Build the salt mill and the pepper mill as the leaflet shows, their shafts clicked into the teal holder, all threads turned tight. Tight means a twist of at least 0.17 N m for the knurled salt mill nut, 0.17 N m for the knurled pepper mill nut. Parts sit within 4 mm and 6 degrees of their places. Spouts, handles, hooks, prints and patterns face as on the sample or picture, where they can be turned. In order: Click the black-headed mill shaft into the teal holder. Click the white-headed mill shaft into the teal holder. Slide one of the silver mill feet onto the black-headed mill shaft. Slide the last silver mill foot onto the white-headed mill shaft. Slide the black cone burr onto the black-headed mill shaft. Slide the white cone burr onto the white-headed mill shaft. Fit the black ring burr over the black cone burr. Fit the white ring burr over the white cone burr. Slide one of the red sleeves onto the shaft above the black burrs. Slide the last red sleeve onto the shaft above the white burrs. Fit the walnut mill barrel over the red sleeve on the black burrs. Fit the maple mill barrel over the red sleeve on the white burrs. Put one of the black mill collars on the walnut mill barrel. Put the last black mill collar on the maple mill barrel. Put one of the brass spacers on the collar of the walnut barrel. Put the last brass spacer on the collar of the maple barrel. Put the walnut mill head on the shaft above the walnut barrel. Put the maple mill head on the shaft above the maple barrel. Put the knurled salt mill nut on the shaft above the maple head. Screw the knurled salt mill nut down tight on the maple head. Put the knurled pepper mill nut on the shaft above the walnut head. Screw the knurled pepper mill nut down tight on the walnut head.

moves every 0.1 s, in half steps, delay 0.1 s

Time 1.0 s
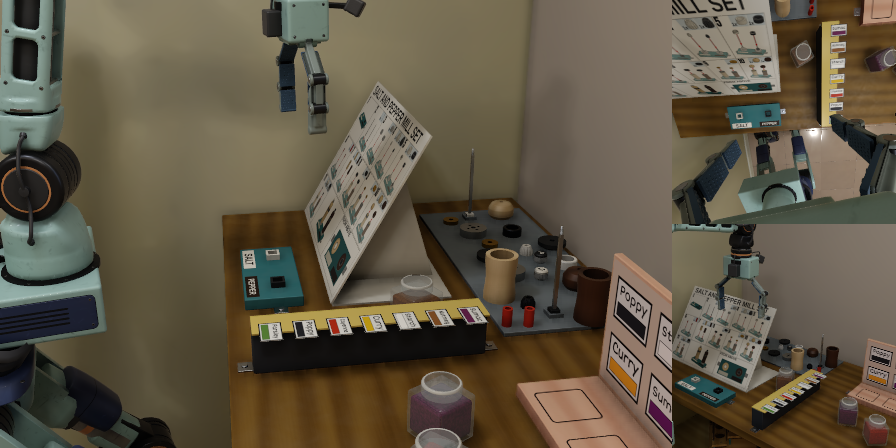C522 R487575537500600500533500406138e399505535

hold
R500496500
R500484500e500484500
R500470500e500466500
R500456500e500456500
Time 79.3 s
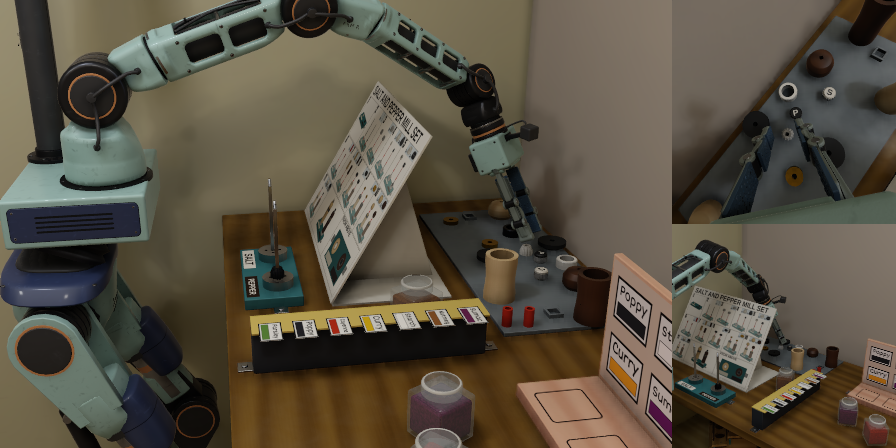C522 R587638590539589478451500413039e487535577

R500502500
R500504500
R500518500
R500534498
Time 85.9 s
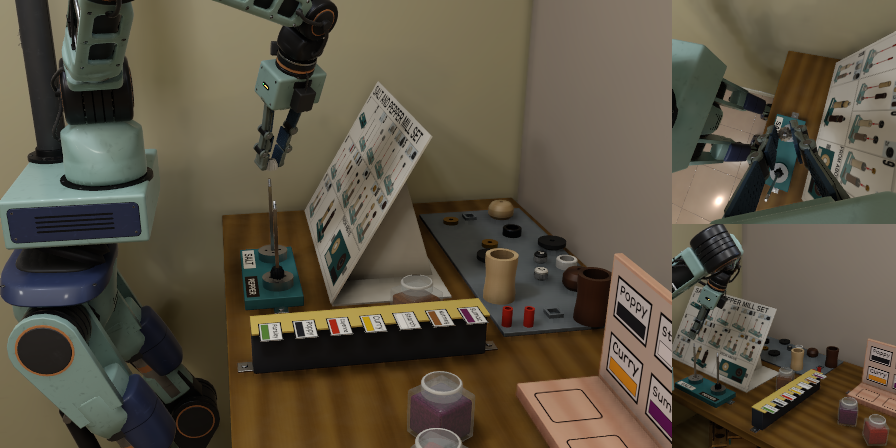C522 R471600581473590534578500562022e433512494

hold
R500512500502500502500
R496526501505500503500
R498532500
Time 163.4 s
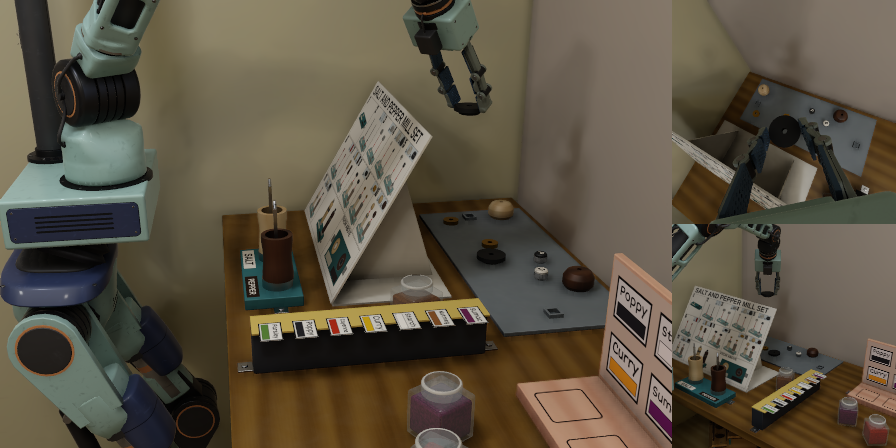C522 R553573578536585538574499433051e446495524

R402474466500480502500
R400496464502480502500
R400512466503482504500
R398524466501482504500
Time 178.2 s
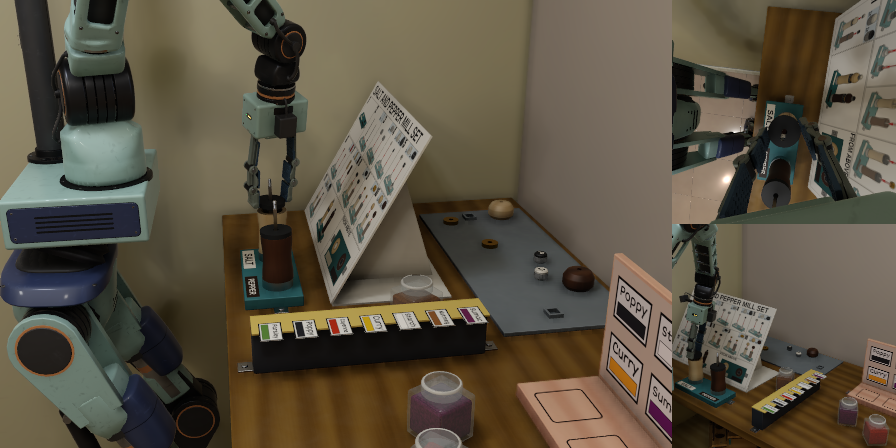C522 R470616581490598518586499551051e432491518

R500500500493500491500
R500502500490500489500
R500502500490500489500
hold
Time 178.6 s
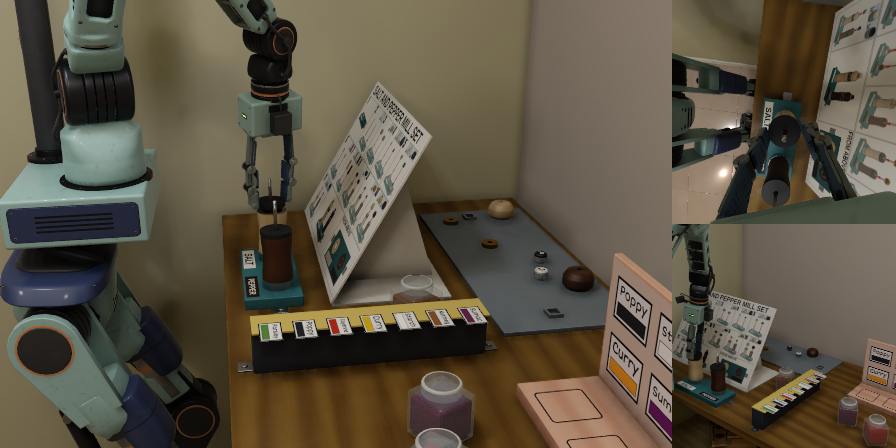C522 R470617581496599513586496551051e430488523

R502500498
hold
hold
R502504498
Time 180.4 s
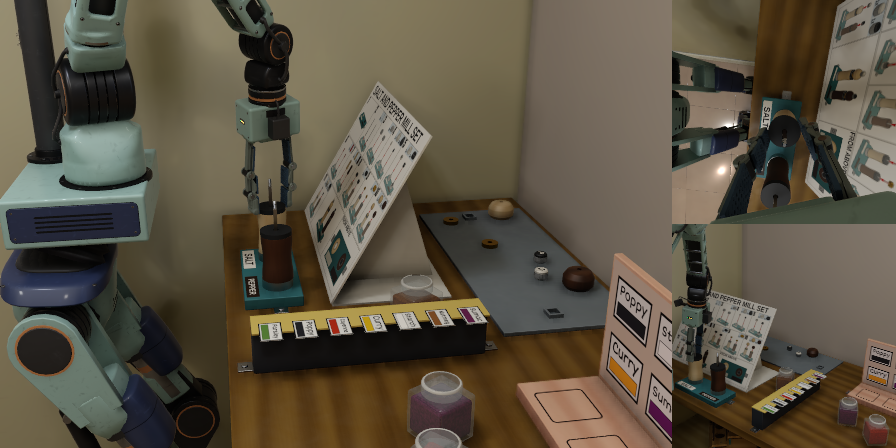C522 R470620581498599512586495551057e431487527

hold
R498486500
R500462500
R500436500500502500481
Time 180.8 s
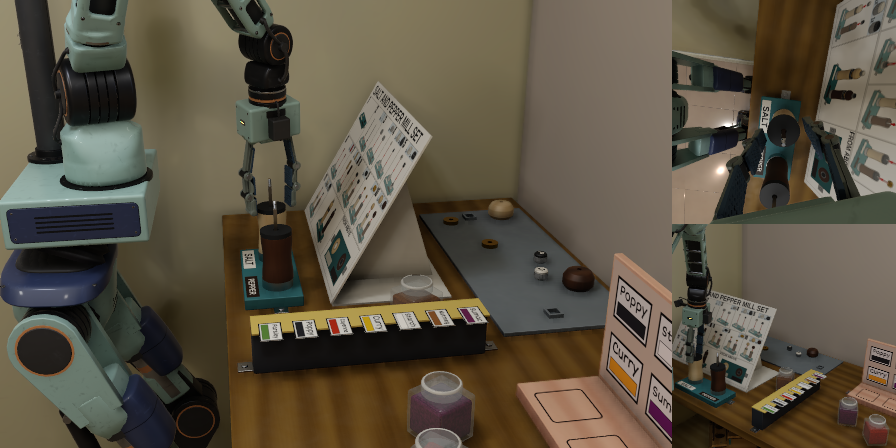C522 R470619581498599512586495552065e430486527

R502412502
R520406511500506502500
R548412525500510502500
R570426536503514504500
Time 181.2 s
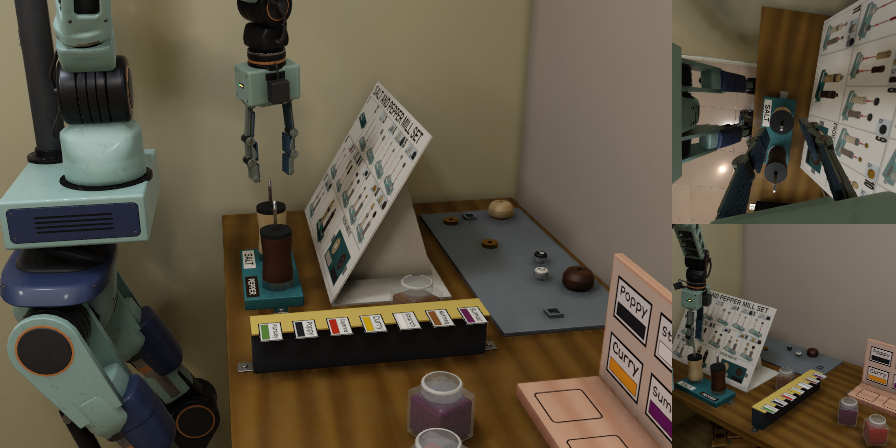C522 R472601582499599512587495549047e418485523

R581434541503516504500
R585438542502518502500
R585442544502516500500
R589442544502518500500
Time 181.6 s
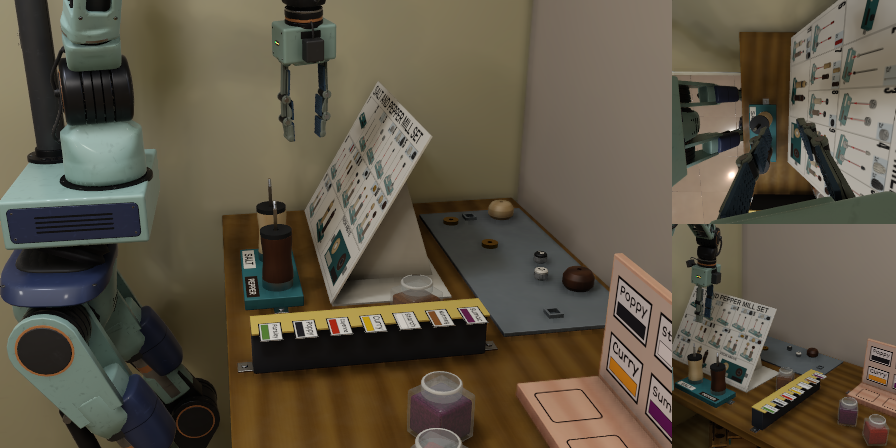C522 R488587590498599513592496539046e426484530

R589446542502518500500
R591450543502520500500
R591454543502520500500
R593458545502520500500
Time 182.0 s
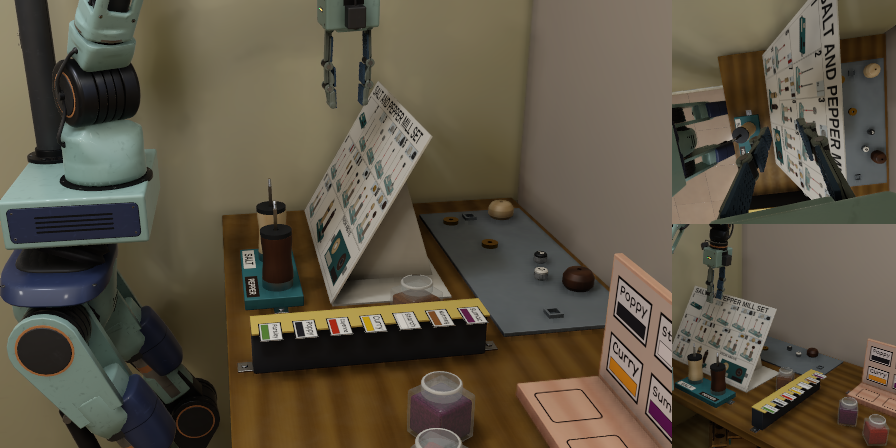C522 R507575599499599514596497526046e440487537

R593464545502520498500
R597476545504520497500
R597494545504520499500
R593520545504522499500e579558543
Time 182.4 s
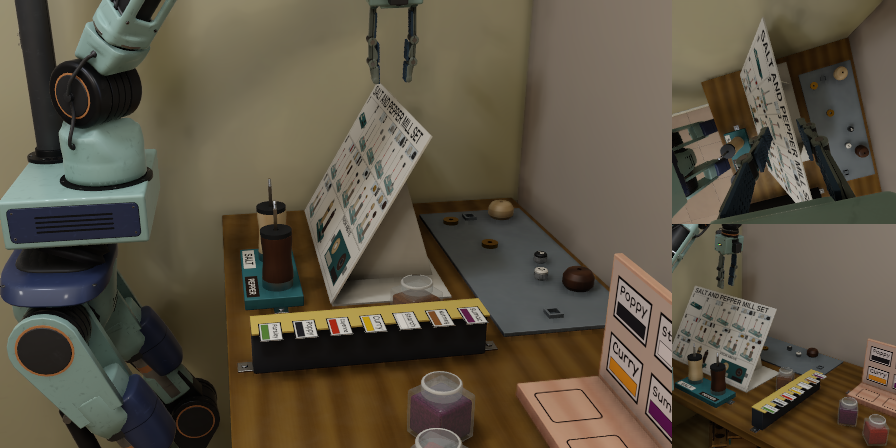C522 R528568608500599515599498512046e457495545

R580550547502522498500
R565574543502520498500
R552588541504520497500
R544596536504520497500
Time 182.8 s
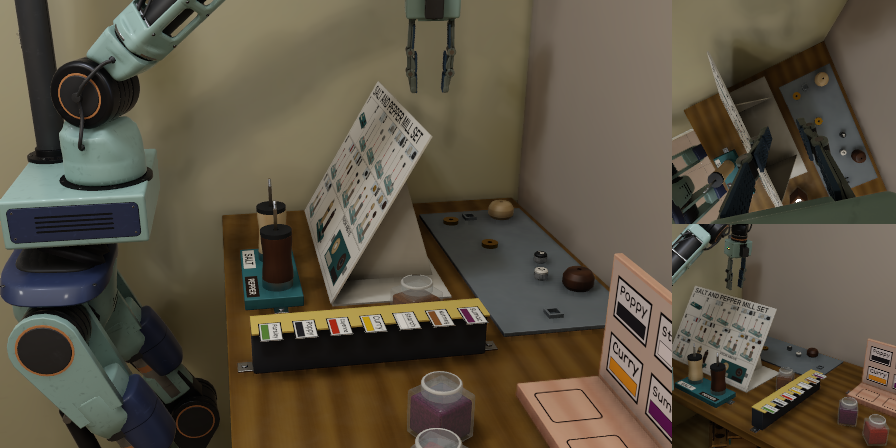C522 R545577618501599516600499496046e472507555

R535600535504520497500
R529602534504518497500
R527604531504518497500e530550514
R524602525504518497500
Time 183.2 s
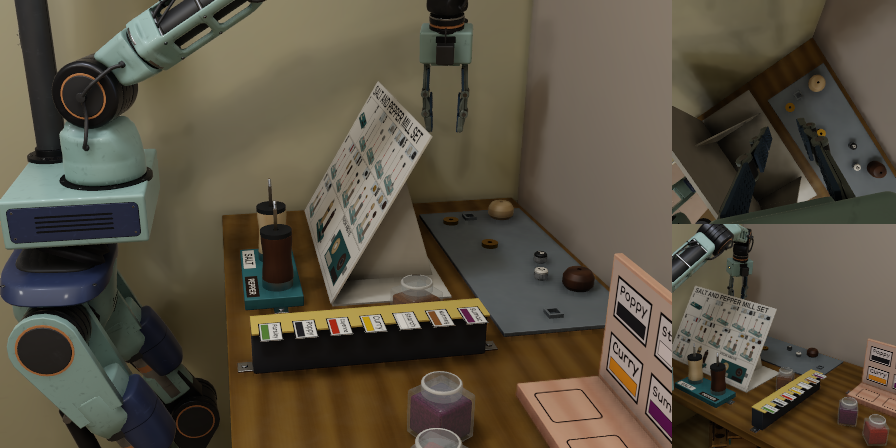C522 R553599626504598517598499481046e480517561

R522606523504516499500
R517604518502516500500
R512606512502514498500
R509598507502512498500
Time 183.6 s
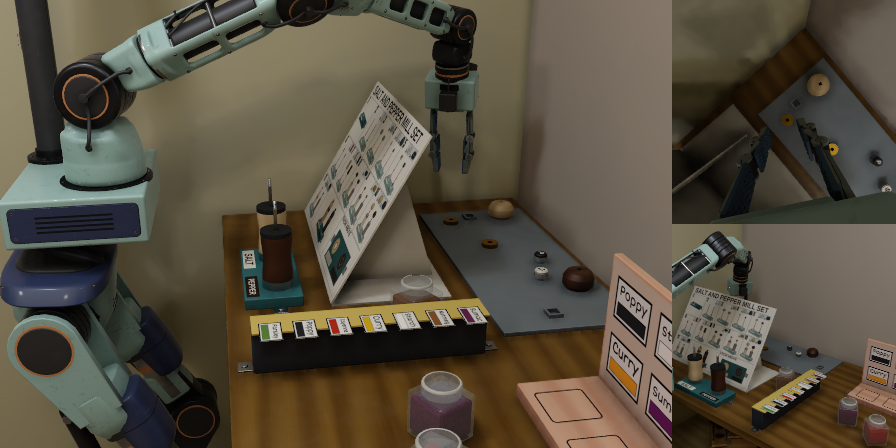C522 R557622631506598518595500469046e486529565

R505576503502508500500
R502548500
R500522498
hold
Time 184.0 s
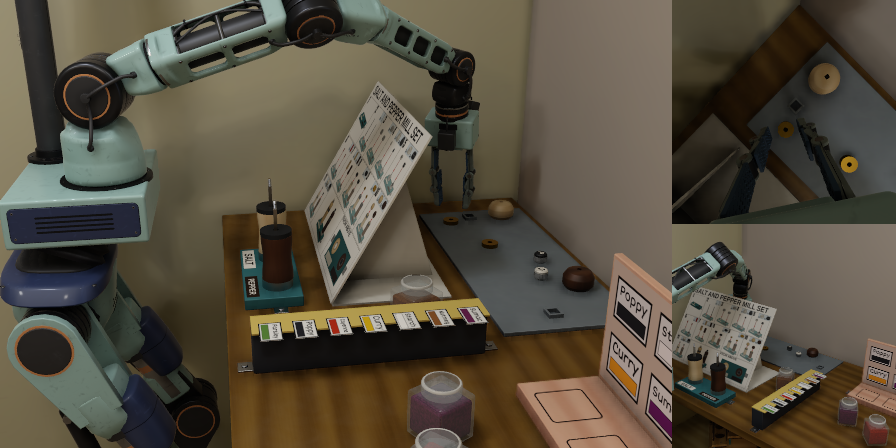C522 R558639632507598519593500463046e489537567

hold
hold
R498516498
R498532498
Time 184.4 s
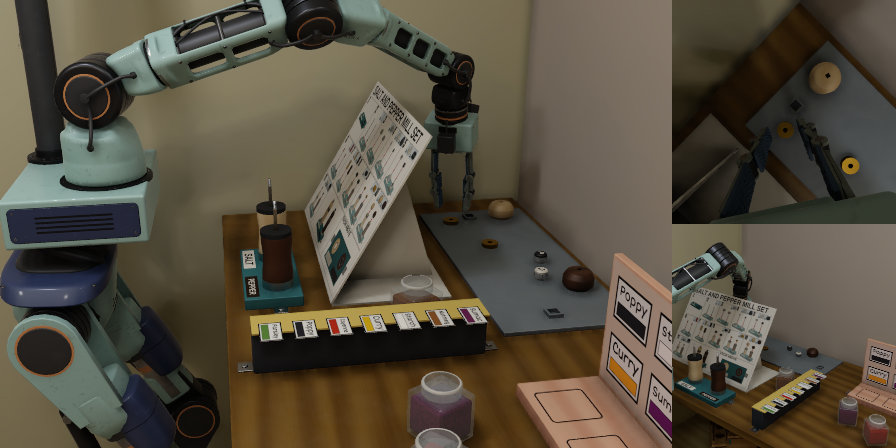C522 R558640631508598519593500463046e489537567

R500536498
R502528500
R500514500
hold
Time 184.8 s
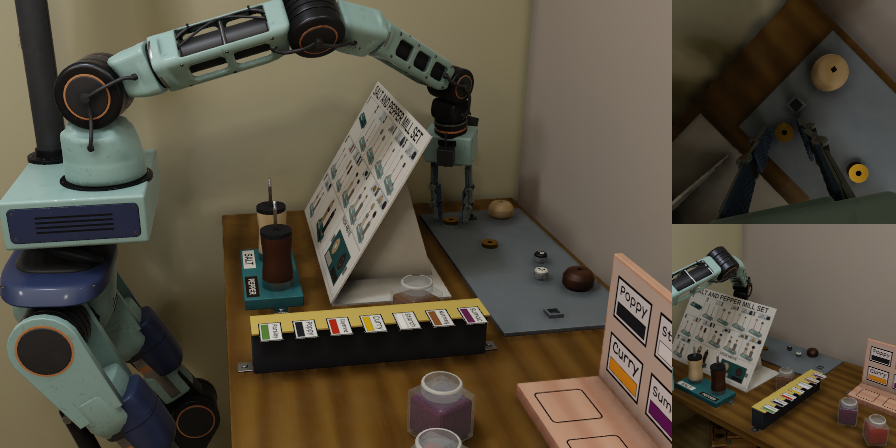C522 R558646631508598519593500463046e490540568

hold
R500500500500500500479
hold
hold
hold
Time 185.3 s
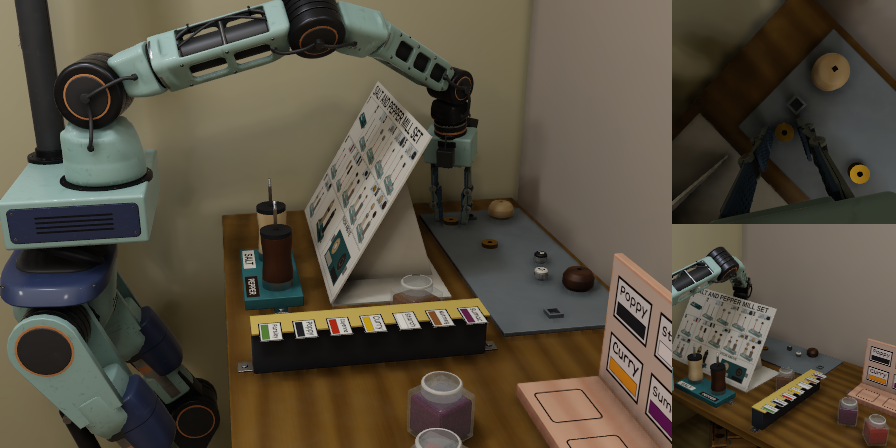C522 R558646631508598519593500463037e490541568

hold
hold
R500500500500500500494
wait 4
R498474500
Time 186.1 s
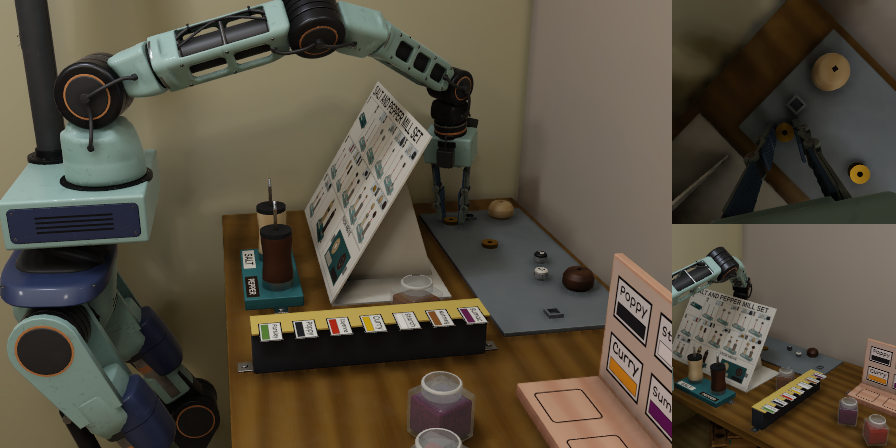C522 R558646631508598519593500463030e490541568

R498444500e492472487
R501416494
R502402484500498500500
R502394473500494500500
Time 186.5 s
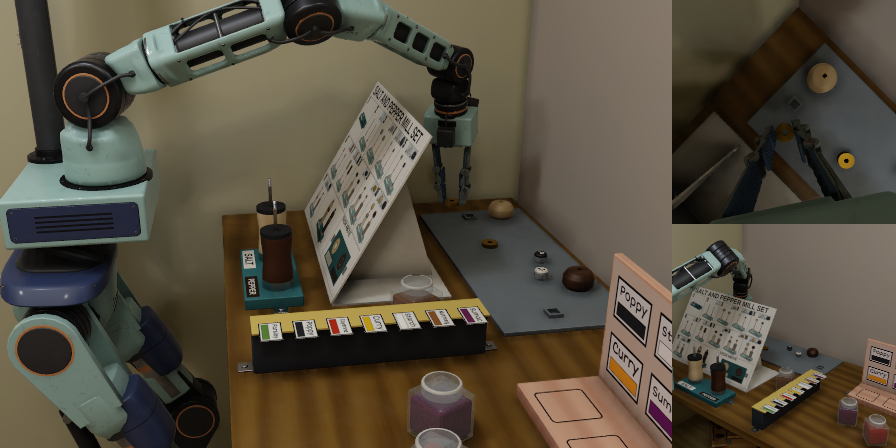C522 R558633630508598519593499464030e489535566

R501392465500492500500
R504396461500494502500
R504396459500494502500
R502398459500492500500
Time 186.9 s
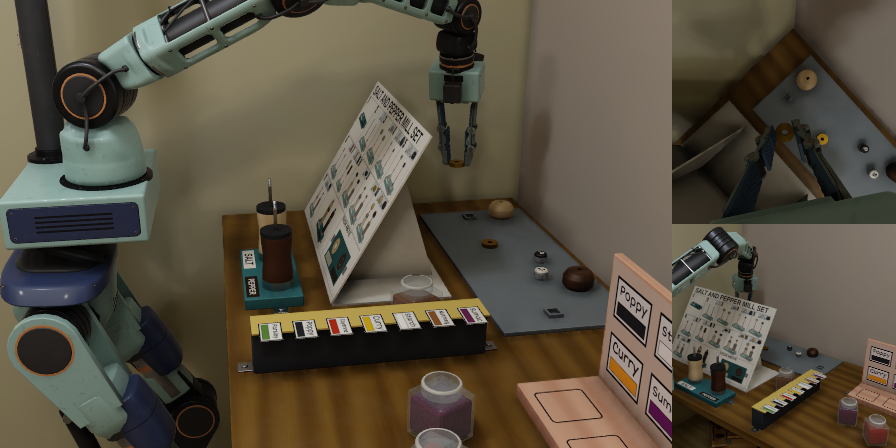C522 R559610623507598519595499468030e484524560

R500398456500492500500e480468475
R493402451500492500500
R482408446500492502500
R465414440498492502500
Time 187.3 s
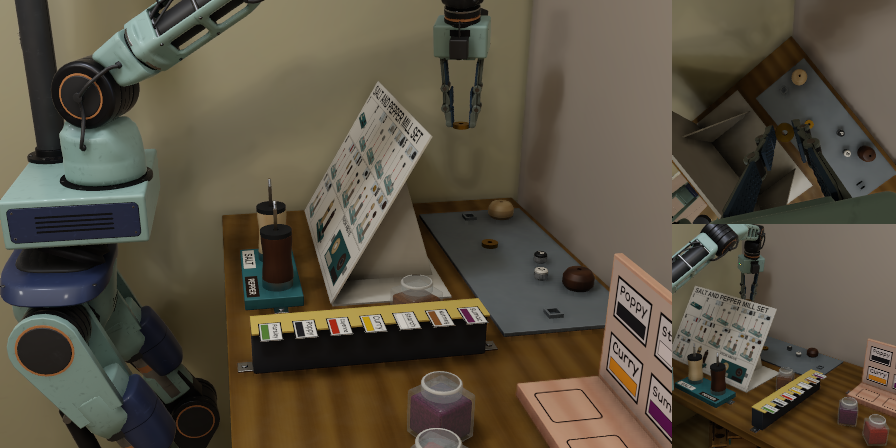C522 R558589613507598520596499474030e479516554

R448426437498492500500
R432446437500492500500
R422460434500492502500e429444440
R414478436498490502500e423450444
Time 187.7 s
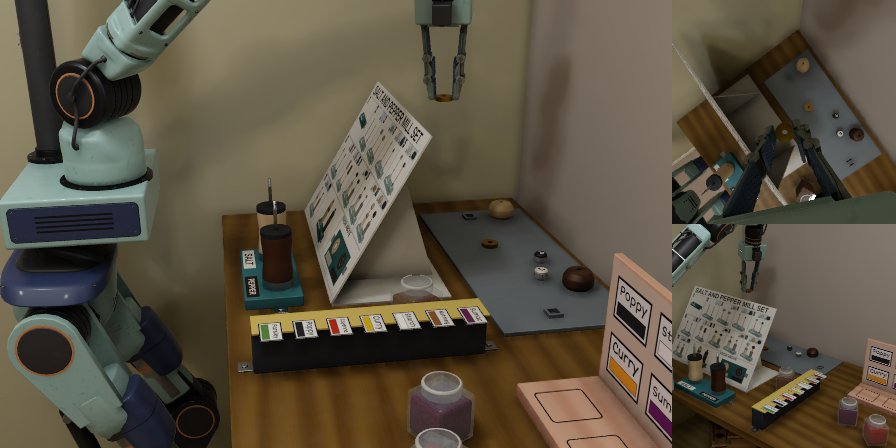C522 R546574599506598520598498479030e467503544

R409492440498490502500
R405502443501492504500
R403506441501492504500
R405512443500492502500
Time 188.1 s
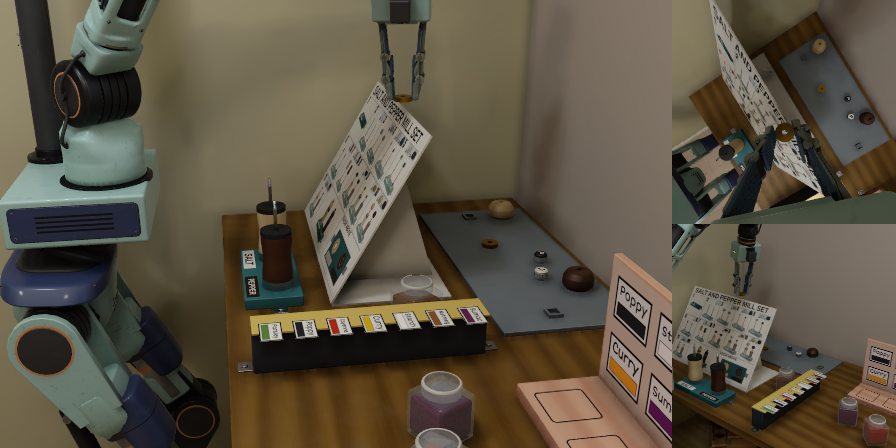C522 R526572586504598521599499486030e448492534

R405516445498492502500e406464489
R403522441498490502500e408470493
R407526441501490504500e411478499
R409534442501492504500e419486496
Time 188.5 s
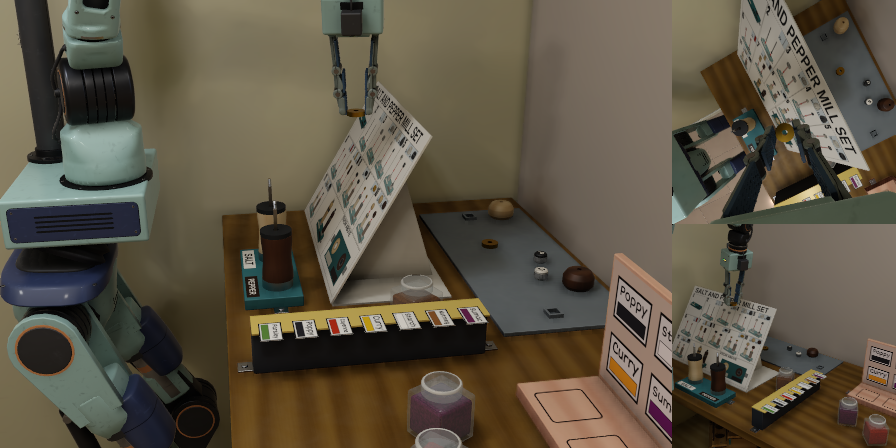C522 R503576572503598521600499493030e421482532

R411538442498494502500e424496481
R413544442498494502500e428504466
R415550443500492502500e435514457
R422558447500492502500e444516460
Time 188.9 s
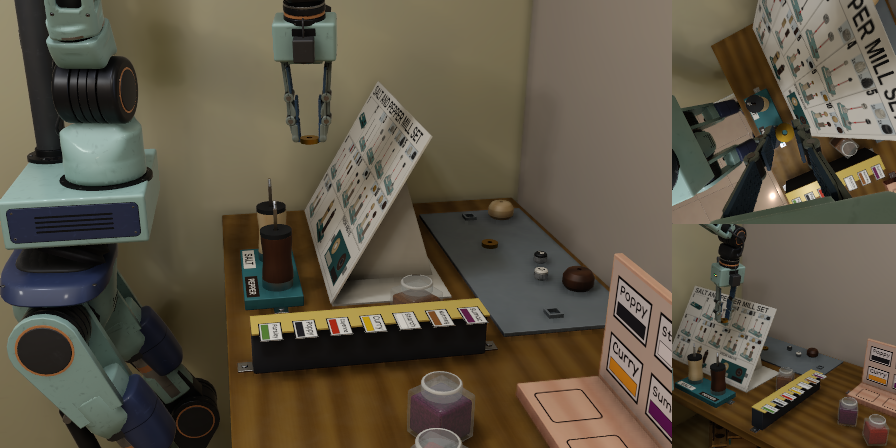C522 R487584561502598520600499497030e409482528

R433562453500494502500
R458562472
R482558486498498500500
R497534496498498500500
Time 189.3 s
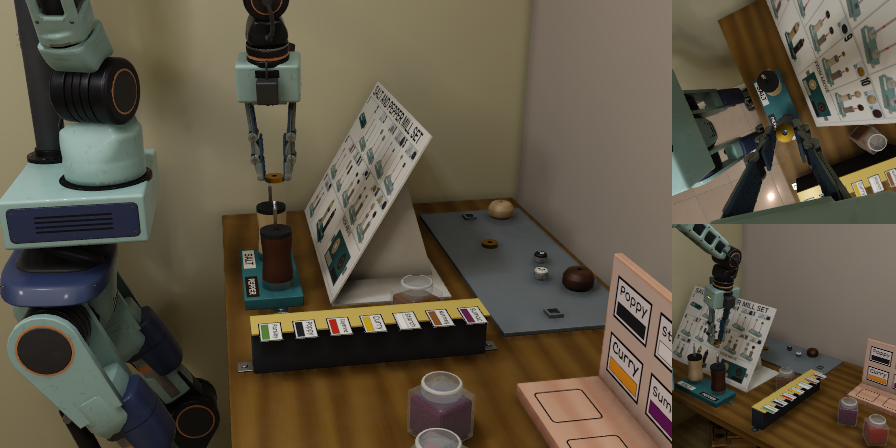C522 R474597553500598521600499501030e400485520

R500510500
hold
hold
R501506496
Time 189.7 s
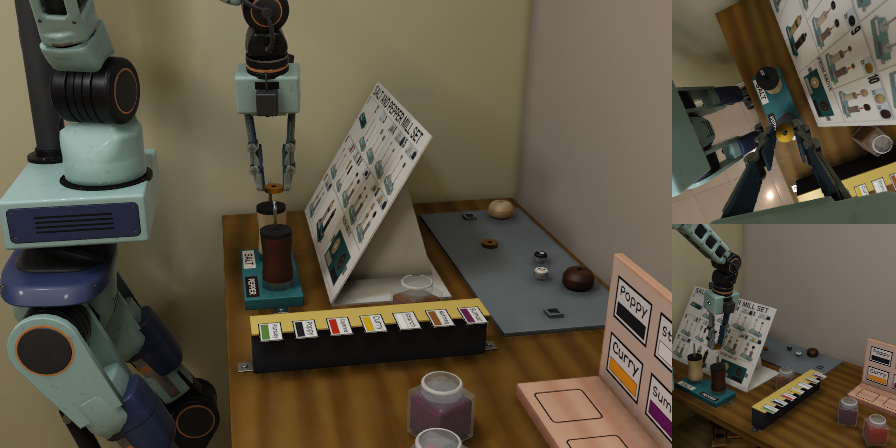C522 R474600553500598520600499502030e402485520

R501516494
R501526496
R502534498500500498500
R500540498
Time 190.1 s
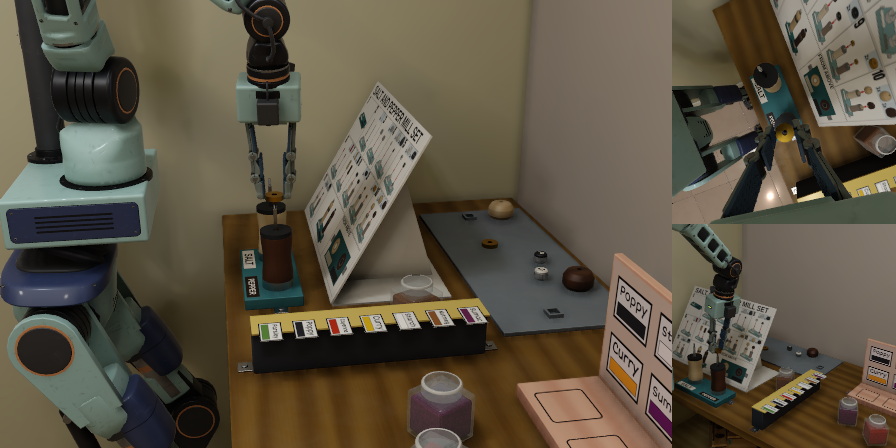C522 R475604552500598521600500502030e404486519

R500542500
R502542500
R502540500
R500528500
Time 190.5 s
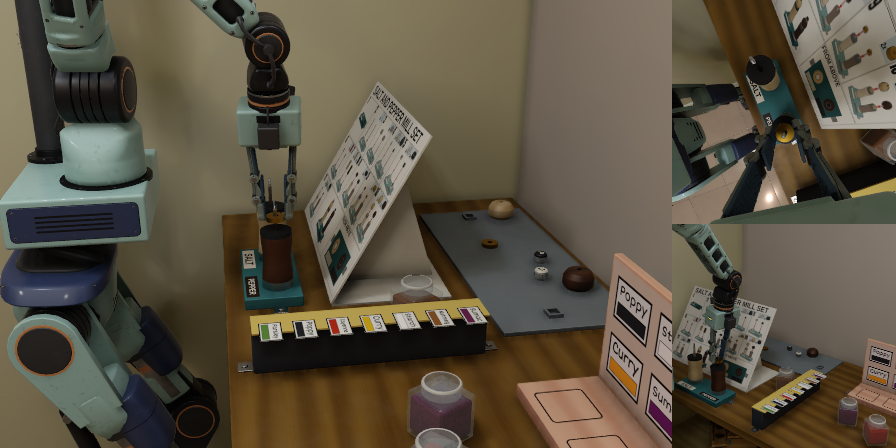C522 R475614552500598521600499502030e411487518

R500518498
hold
R502502500
R502502500
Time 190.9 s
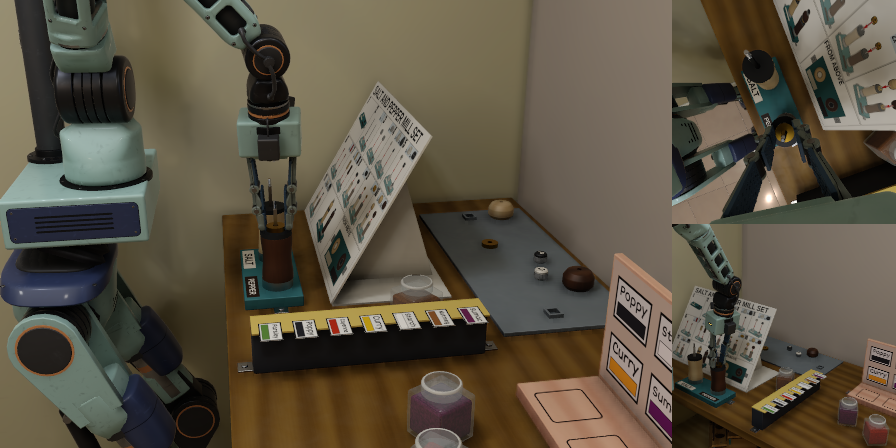C522 R474617552501598521600499502030e414488517

hold
R502502500500500500513
hold
hold
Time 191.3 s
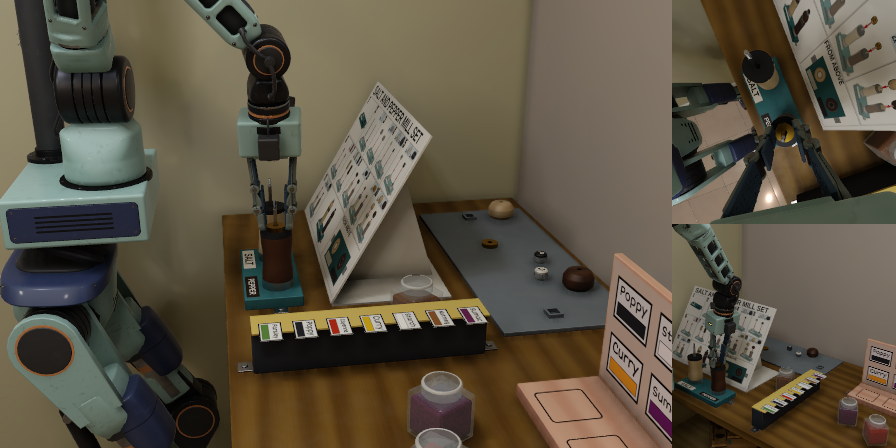C522 R475617552501598521600499501032e414488517

hold
R498496500
R498476500
R500450500
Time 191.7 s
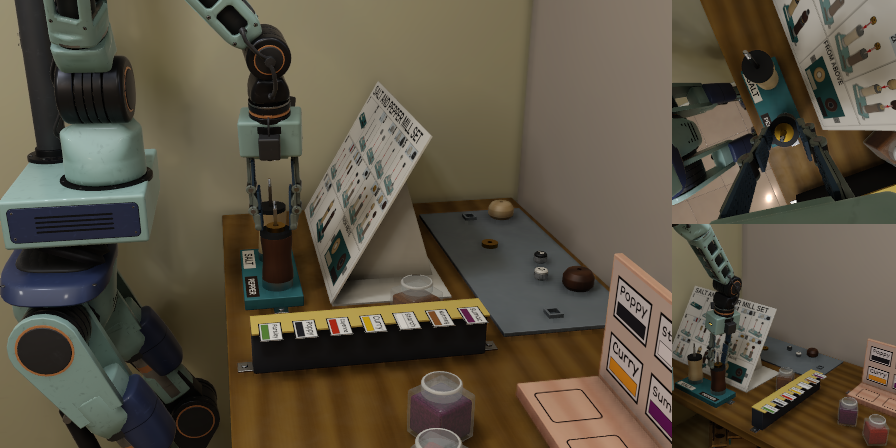C522 R475616552501598521600499502043e414488517

R507426503500502500500
R520410509502504500503
R543416520502506502500
R571426528502506502500e530490524
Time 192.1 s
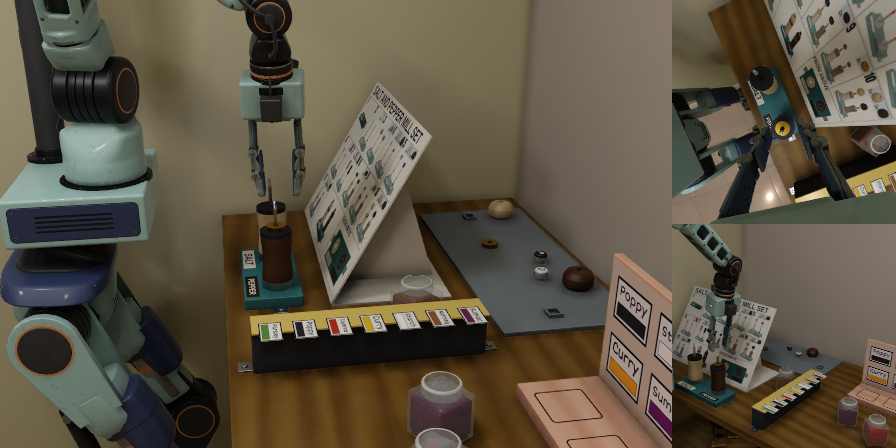C522 R479598554502598521600499499046e405484522

R586436536502508500500e552492527
R588440536502510500500
R588442536502510500500
R590446536502510500500
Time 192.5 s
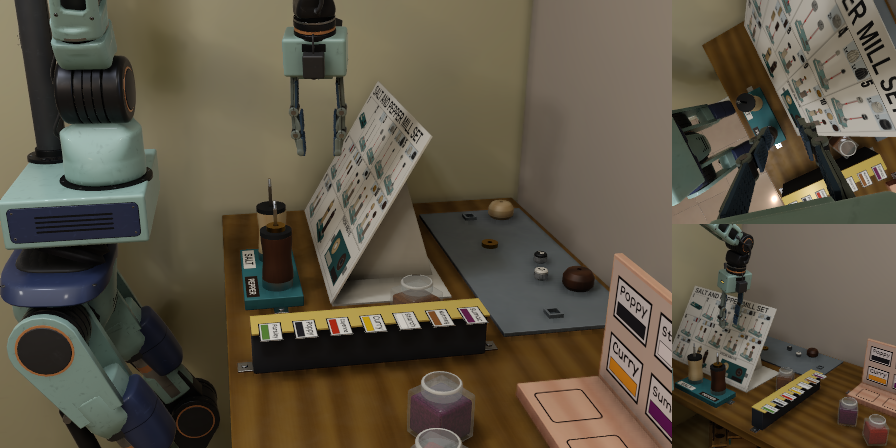C522 R495586560502598521600499493046e414483526

R592448535502510498500
R590450536502510498500
R592452537502512498500
R594456539502512498500
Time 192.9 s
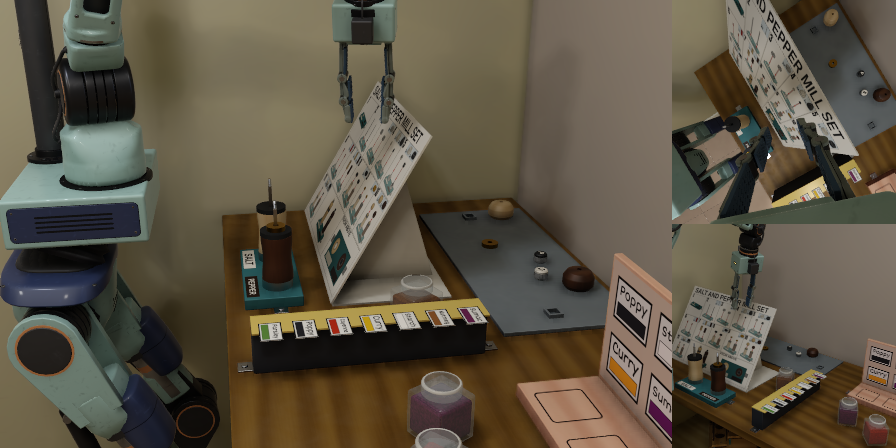C522 R515575568503597522599500486046e429486527

R597466541502512498500
R595480543502510498500
R597498545502510498500
R595518545502512498500
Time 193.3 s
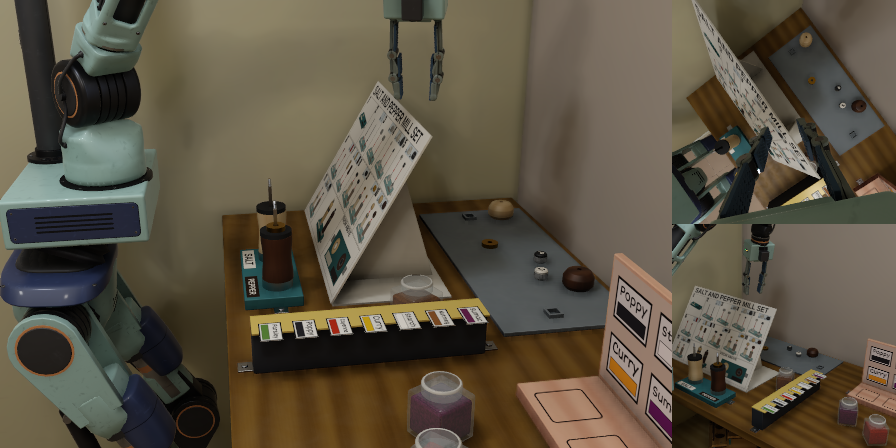C522 R536569577505597523597500477046e447493530

R587540546501512496500e580554523
R579560543501512496500e570554520
R566576537503512495500
R555586534503512495500
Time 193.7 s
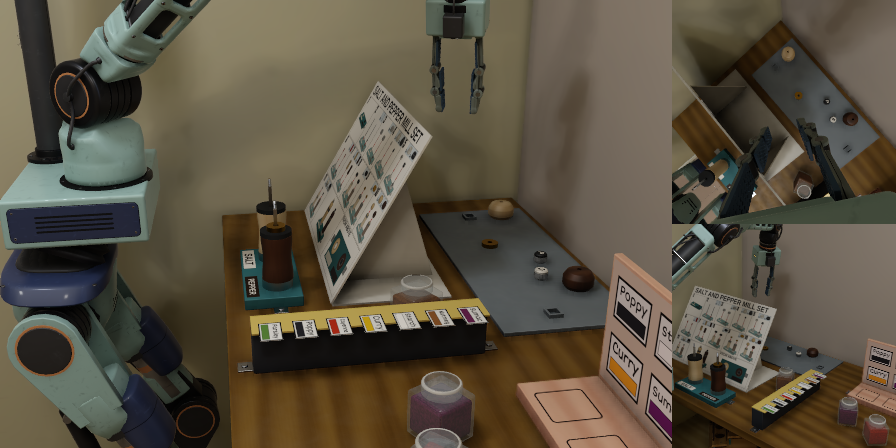C522 R555581587508597523595500468046e469507537

R545596532502512498500
R538598529502510498500
R536600527501510496500
R534598523501510496500
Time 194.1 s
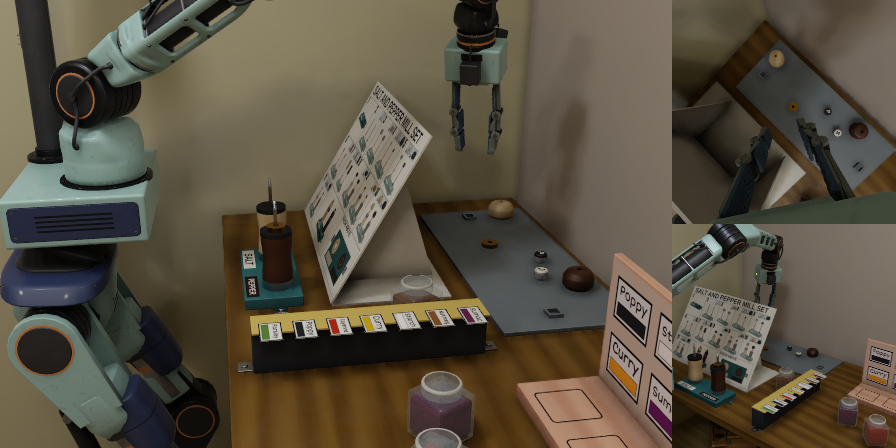C522 R563600593510597523592500461046e476515541

R532600526504510497500
R532602524504510497500
R529604522502510498500
R525596519502508498500e528562514
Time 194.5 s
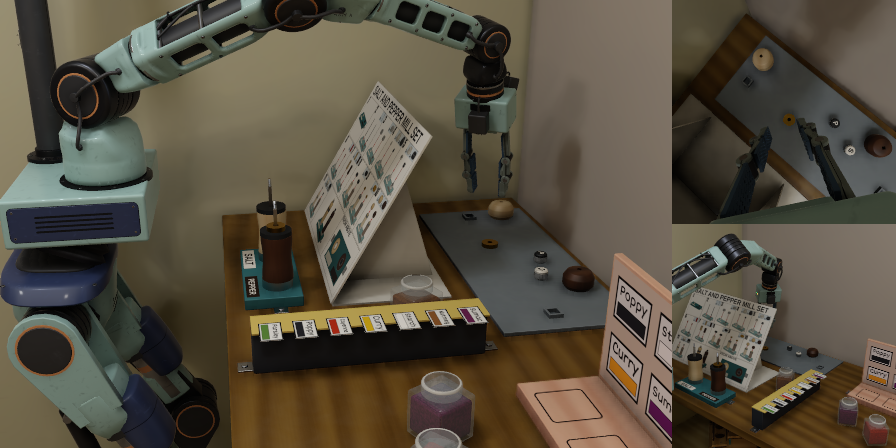C522 R570622598512596524589500454046e484527545

R516584510
R507562503500502498500
R500534500500502498500
hold
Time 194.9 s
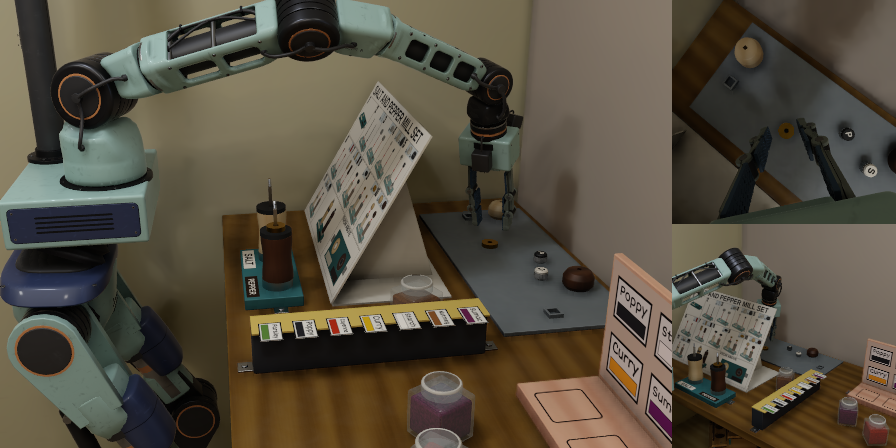C522 R573638600513596523588500452046e489539548

hold
hold
R502516500
R502534498
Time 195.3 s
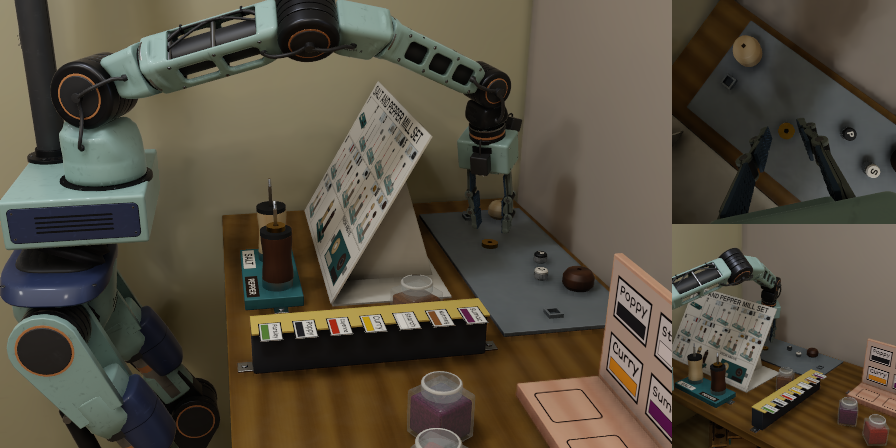C522 R573639600514596524587499451046e489539548

R500540498
R500530500
R500516500
hold
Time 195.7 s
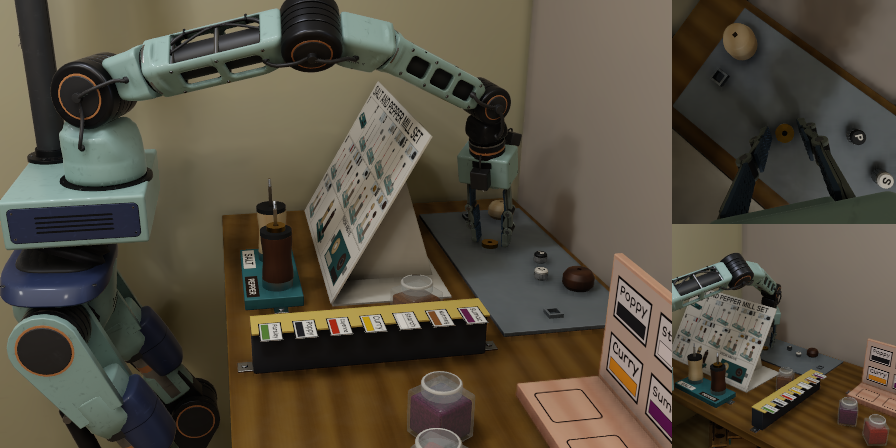C522 R573646600514596524587500451046e490543548

hold
R500500500500500500478
hold
hold
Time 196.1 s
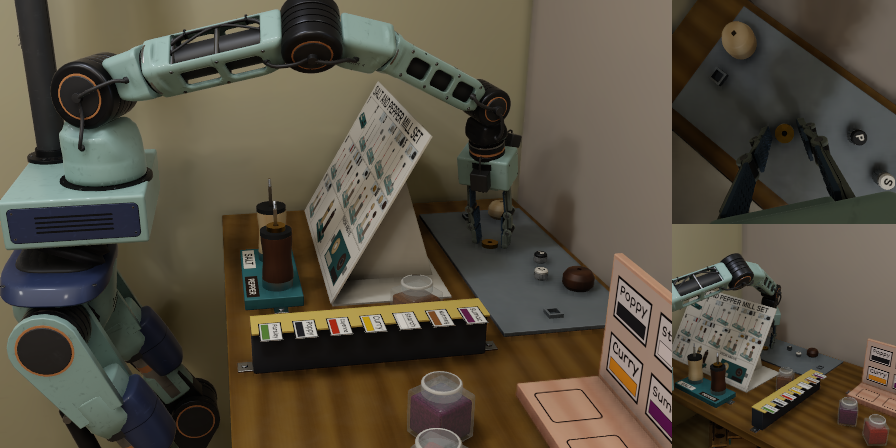C522 R573646600514596524587499451041e490543549

hold
hold
hold
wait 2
R500474500
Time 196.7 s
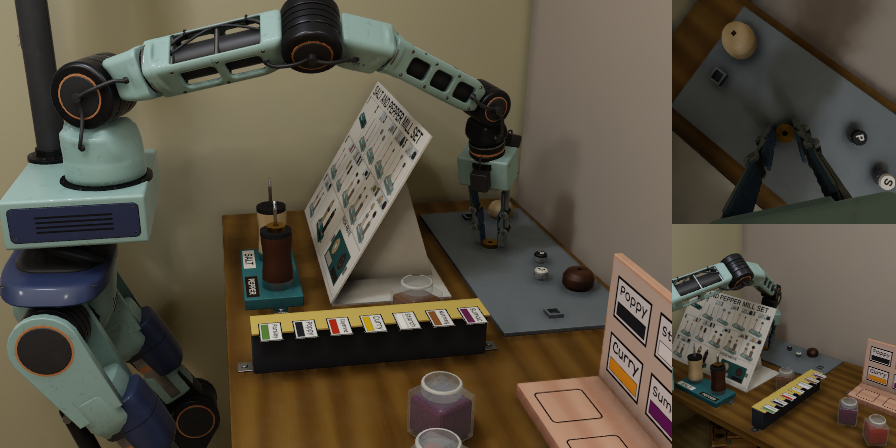C522 R573646600514596524587499451030e490543549

R498446500
R496418501500494500500
R494402501500490500500
R488392498500486500500
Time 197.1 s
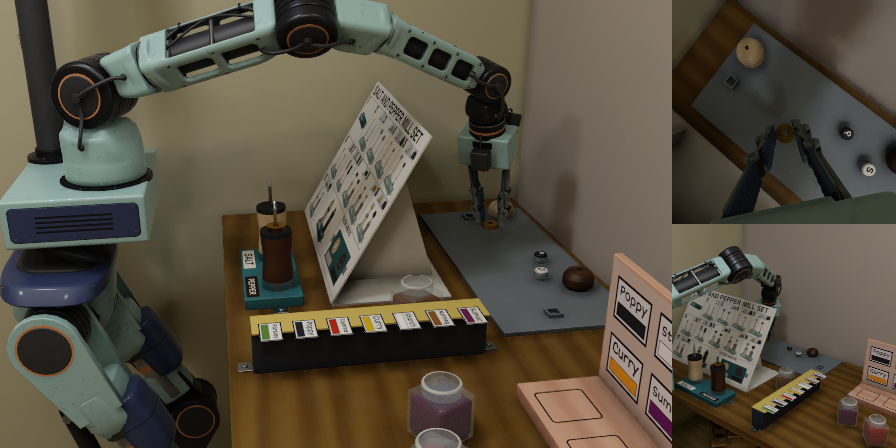C522 R572634600514596524589499454030e488537548

R477392495500482502500e477452483
R471394494500480502500e475454479
R467398493500480502500e473454482
R463398493500478500500
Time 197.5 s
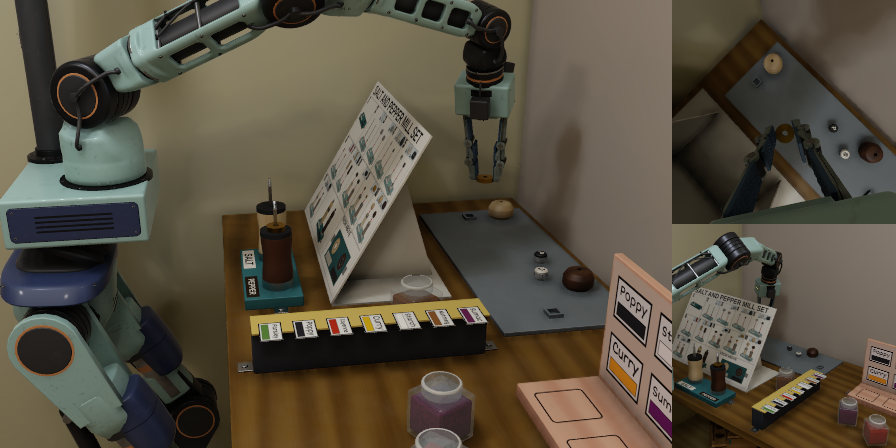C522 R567610599510596526594499465030e483526545

R459396494500478500500
R454402492500478502500
R448404491500476502500
R437414487498476502500
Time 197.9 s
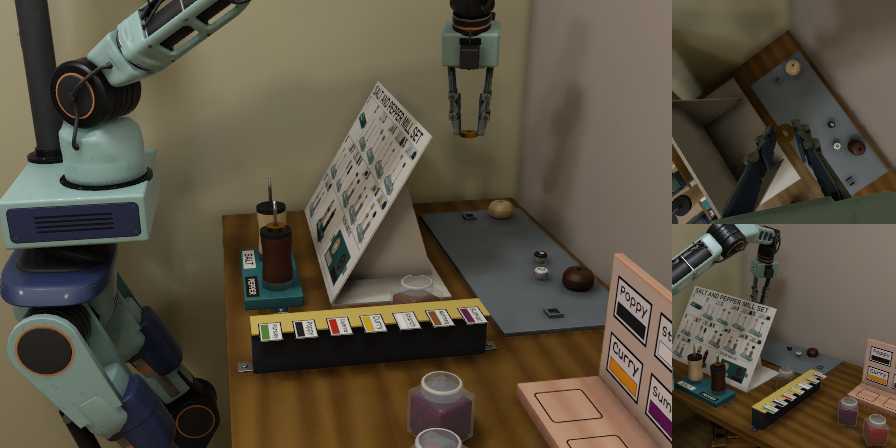C522 R558588597506596527598499481030e476515541

R427424484498476502500
R413440484500474502500e443454466
R402458482500474502500e435454459
R394478481500476502500e428454462
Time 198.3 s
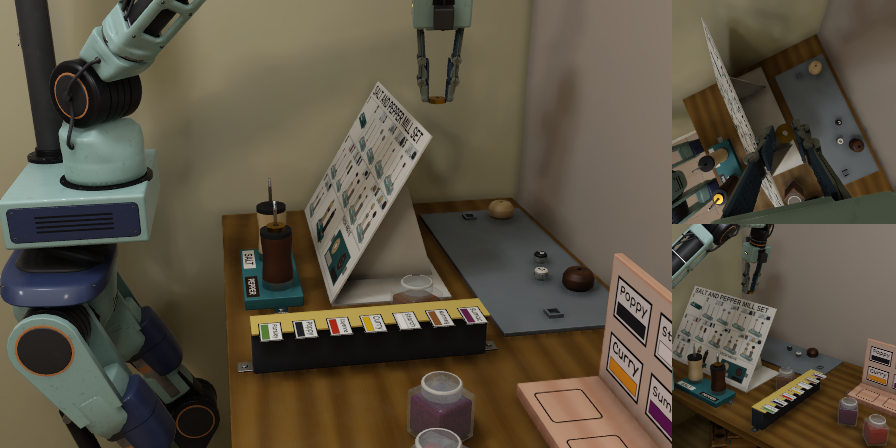C522 R542573594501596527600499500030e464504536

R392494481500476502500e426460466
R392512481501476504500
R392522481499474504500
R396530483498476502500
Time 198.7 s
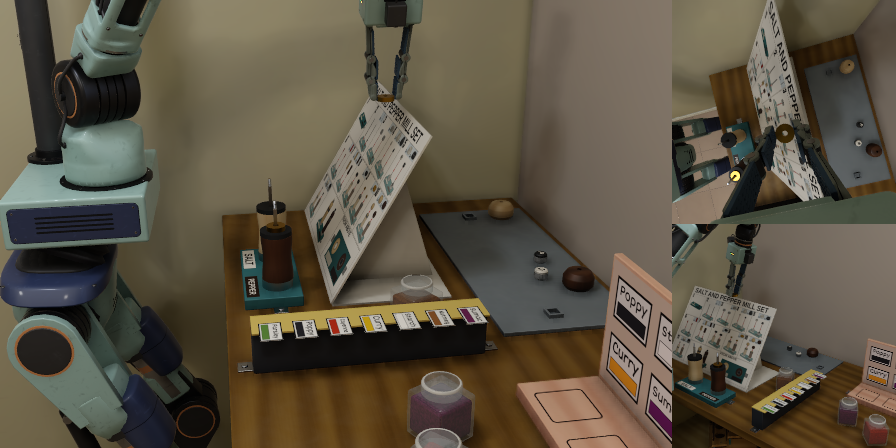C522 R519573590497596527599499517030e447494528

R396538483500476502500
R398540480500478502500e441488470
R400542480501478504500e445494469
R400544482501480504500e447496471
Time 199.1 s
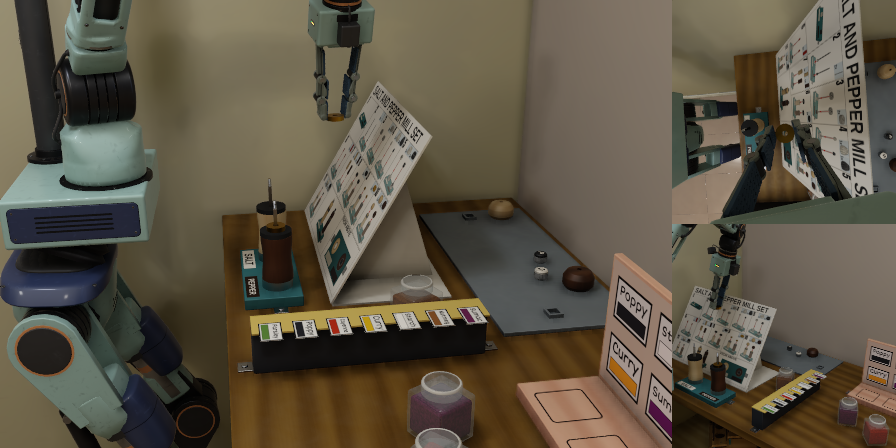C522 R496580586492596525594499534030e433489523

R403546484500480502500
R407552483500480502500
R417556484500484502500
R446556490500488502500
